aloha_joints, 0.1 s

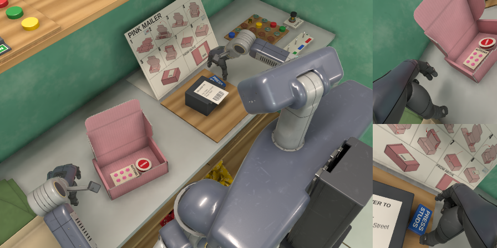R joints 74 71 -82 89 56 -64 25, 540 -412 89, -1 0 -100, 98 -18 -1, 58, tips 15 -4 124, 15 94 127, 6 44 74, -10 41 66, -21 39 60. L joints 75 61 -60 98 81 -82 -26, 479 320 153, 7 -6 -100, -79 61 -9, 68, tips 15 -5 124, 24 -88 125, 6 -88 125, -10 -40 66, -21 -40 59. Torso joints 549. Base. Camera -130 490 1117, 43 -46 -78, -74 -68 -1
[1.304, 1.057, -1.054, 1.710, 1.405, -1.434, -0.457, 0.71, 0.015, -0.005, 0.124, 0.024, -0.088, 0.125, 0.006, -0.088, 0.125, -0.010, -0.040, 0.066, -0.021, -0.040, 0.059, 1.290, 1.246, -1.424, 1.550, 0.981, -1.113, 0.440, 0.60, 0.015, -0.004, 0.124, 0.015, 0.094, 0.127, 0.006, 0.044, 0.074, -0.010, 0.041, 0.066, -0.021, 0.039, 0.060, 0.549, 0.000, 0.000, 0.000]

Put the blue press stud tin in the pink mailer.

[1.304, 1.058, -1.052, 1.710, 1.407, -1.435, -0.456, 0.70, 0.015, -0.005, 0.124, 0.024, -0.088, 0.126, 0.006, -0.088, 0.125, -0.010, -0.040, 0.067, -0.022, -0.040, 0.059, 1.296, 1.156, -1.494, 1.502, 0.903, -1.016, 0.421, 0.60, 0.015, -0.004, 0.124, 0.015, 0.097, 0.125, 0.006, 0.044, 0.074, -0.010, 0.041, 0.066, -0.021, 0.039, 0.060, 0.549, 0.000, 0.000, 0.000]
